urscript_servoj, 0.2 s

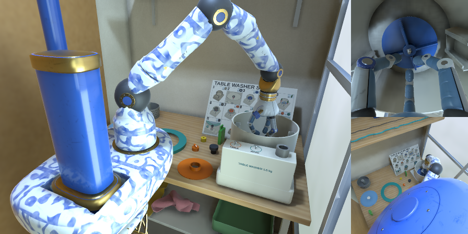R joints 73 39 29 98 -23 46 -78, 377 -384 153, 5 -2 -100, 71 70 2, 29, tips 0 -26 143, 15 8 141, -21 12 142. Torso joints 589. Base. Camera -499 -418 569, 83 40 -39, 43 -90 0
servoj([1.2692, 0.6855, 0.5141, 1.7081, -0.4059, 0.8080, -1.3571])
rq_move(204)
set_thumb([0.000, -0.026, 0.143])
set_index([0.015, 0.008, 0.141])
set_middle([-0.021, 0.012, 0.142])
set_torso([0.589])
set_base([0.000, 0.000, 0.0000])

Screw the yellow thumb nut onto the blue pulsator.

servoj([1.3188, 0.4848, 0.5903, 1.8649, -0.3502, 0.7018, -1.3687])
rq_move(180)
set_thumb([0.000, -0.030, 0.146])
set_index([0.022, 0.012, 0.146])
set_middle([-0.025, 0.014, 0.146])
set_base([0.000, 0.000, 0.0003])
